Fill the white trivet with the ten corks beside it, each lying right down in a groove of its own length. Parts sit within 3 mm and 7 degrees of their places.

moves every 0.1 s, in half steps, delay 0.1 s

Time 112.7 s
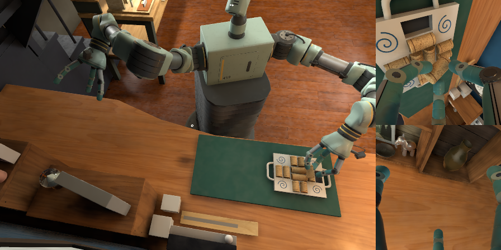C560 R397645373459549423412502548142t500418647i571541647m429541647e464606366 L604689311457578454532466412027t500526647i517491648m483491648e669667390

L561514503474526453500
L539512504481522460500
L523510504485516469500
L509506504492510481500
L504502503
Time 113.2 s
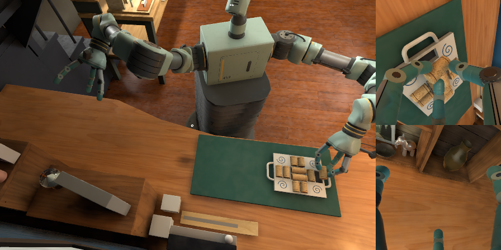C560 R397645373459549423412502548142t500418647i571541647m429541647e464606366 L614692311471580448507447415027t500526647i517491648m483491648e672664395

L501498502498502496500
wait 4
L498498501
L496498502
hold
hold
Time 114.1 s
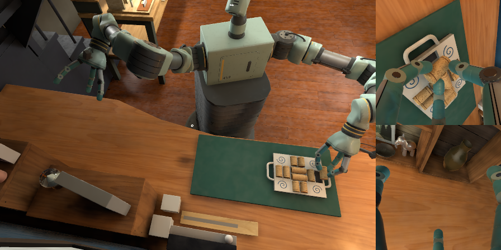C560 R397645373459549423412502548142t500418647i571541647m429541647e464606366 L614693311472580447504446416027t500526647i517491648m483491648e672664395

hold
hold
L499508498503498496500
L498520496503498494500
L497528495
L498530496502498495500
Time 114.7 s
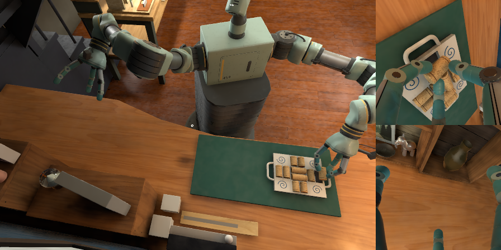C560 R397645373459549423412502548142t500418647i571541647m429541647e464606366 L614694310474581448504447415027t500526647i517491648m483491648e672664395

L499524498
L499516498
L499508498
L499506498498500501500
L501506502492500502500
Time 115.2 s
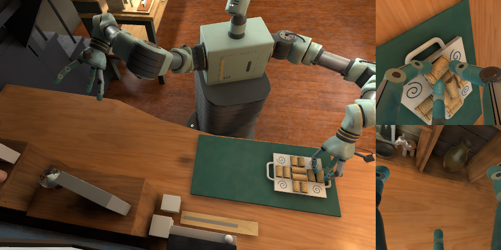C560 R397645373459549423412502548142t500418647i571541647m429541647e464606366 L614699309476582448504447415027t500526647i517491648m483491648e671665394

L500506504483500502500
L501504506483500502500
L500502504
Li492501497
hold
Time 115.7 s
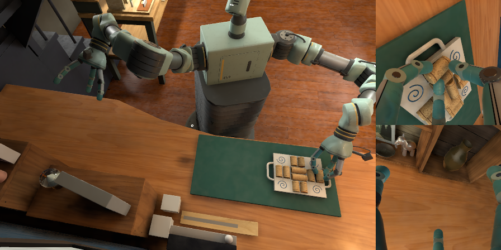C560 R397645373459549423412502548142t500418647i571541647m429541647e464606366 L614700310475577442504441419027t500526647i517492648m483491648e673668396

Li493500498
hold
Li494500498m507501497
L500500500i498500499m502500499
L499500498t500501500i501500500m499500500
Lt500503500i502499500m498499500
Lt500504500i503498500m497498500
L499500498i503497500m497497500
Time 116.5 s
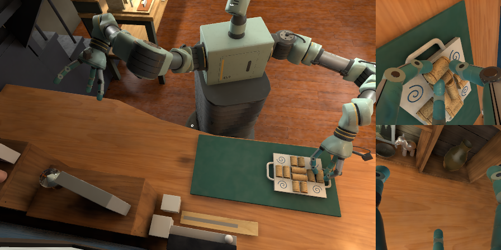C560 R397645373459549423412502548142t500418647i571541647m429541647e464606365 L614700310475577442505441419029t500527647i518492647m482491647e673668396

L499498498t500499500i503497500
Lt500497500i504497501m496497501
L498492501
L497472506i504497501m495497501
L497446515499502498500m495497502
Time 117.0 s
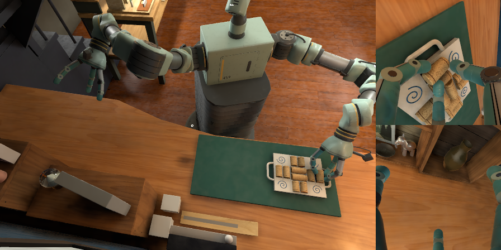C560 R397645373459549423412502548142t500418647i571541647m429541647e464606365 L614699309475577442505441419031t500527647i520490647m481489647e673668396

L496416539495508496500
L498398563493512492500i502498500m498499500
L497396582493518488500i500499499m500500499
L495406587492520486500
L495426571494518485500m501500499
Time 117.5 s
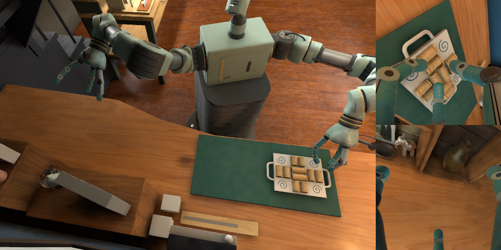C560 R397645373459549423412502548142t500418647i571541647m429541647e464606366 L613686316474577441499439421038t500526647i524487647m476487648e675661400

L497444549494516489500
L498466526496510493500
hold
hold
L499496503
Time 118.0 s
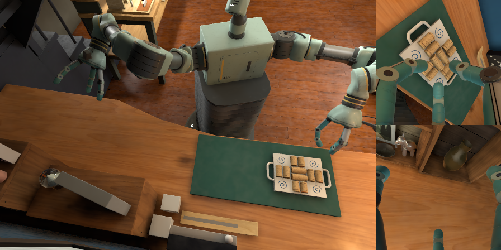C560 R397645373459549423412502548142t500418647i571541647m429541647e464606365 L613676325474576441487437424037t500526647i523487647m477487647e677656404

L499496503
hold
hold
hold
hold
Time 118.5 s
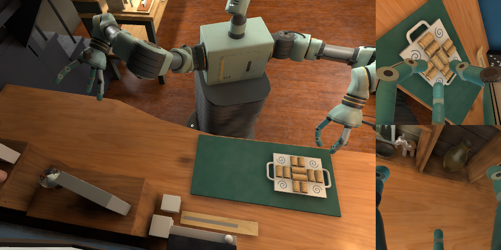C560 R397645373459549423412502548142t500418647i571541647m429541647e464606365 L613675326474576441487437424037t500526647i523487647m477487647e677656404

hold
hold
hold
hold
hold
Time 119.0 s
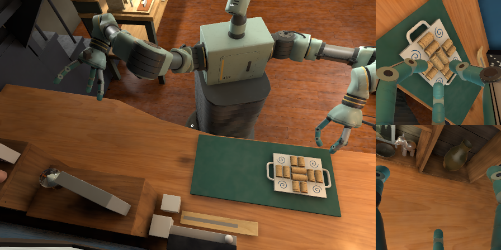C560 R397645373459549423412502548142t500418647i571541647m429541647e464606365 L613675326474576441487437424037t500526647i523487647m477487647e677656404

done
